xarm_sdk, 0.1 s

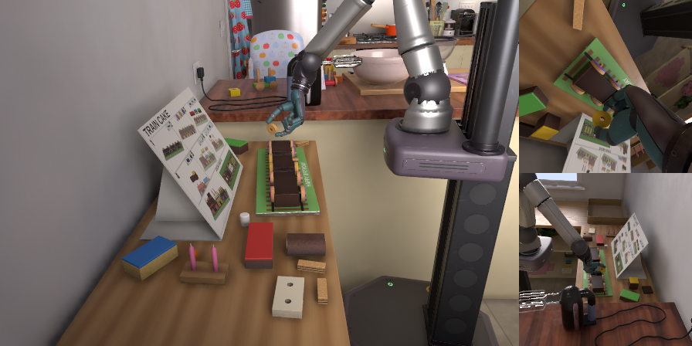R 491 -51 118, 74 49 -47, -56 5 -83, 21, tips 16 20 124, 15 69 125, 6 44 68, -10 41 61, -21 40 55. Base. Camera 203 1124 494, 26 -88 -40, -96 -27 -4
arm.set_servo_cartesian([491.5, -50.6, 118.4, -119.5, 18.2, -66.3])
arm.set_gripper_position(189)
arm.move_thumb(16.5, 20.2, 124.2)
arm.move_index(15.1, 69.1, 125.1)
arm.move_middle(6.3, 44.1, 67.7)
arm.move_ring(-10.0, 41.3, 61.1)
arm.move_little(-21.1, 40.4, 55.3)
base.move(0.0, 0.0, 0.0)

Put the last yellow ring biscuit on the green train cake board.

arm.set_servo_cartesian([458.5, -42.2, 115.1, -120.0, 27.3, -75.1])
arm.set_gripper_position(60)
arm.move_thumb(16.8, 24.6, 123.5)
arm.move_index(15.6, 64.7, 124.2)
arm.move_middle(6.3, 43.7, 68.2)
arm.move_ring(-10.1, 41.0, 61.5)
arm.move_little(-21.1, 39.8, 55.7)
base.move(-0.1, 0.2, 0.0)
